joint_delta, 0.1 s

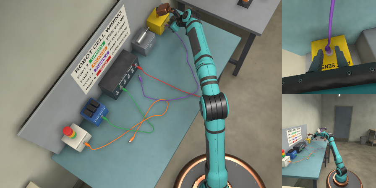R joints 54 32 71 40 56 -69, 734 -737 879, 67 -3 -74, 4 100 0, 32. Camera 236 185 2381, 26 -28 -92, -87 -48 -10

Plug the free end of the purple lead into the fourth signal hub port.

R502495504500502499500
